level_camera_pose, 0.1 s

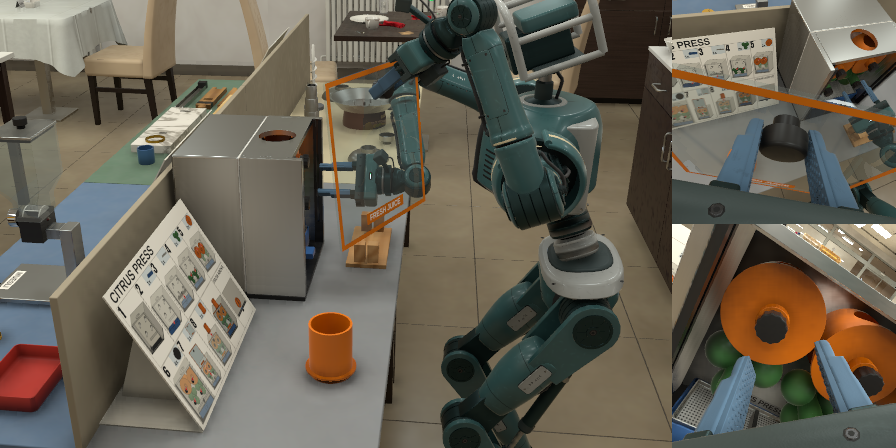R -31 668 1705, -99 3 12, 7 -70 71, 51. L 80 361 1345, -60 67 44, 59 1 81, 35. Base. Camera 1685, 0 41 91, 100 1 0
R492667676401503512507430571051 L520590586440567544559501581035 B500500500

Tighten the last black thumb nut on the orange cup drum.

R498667687402518513497431572051 L520590586439566544559501581000
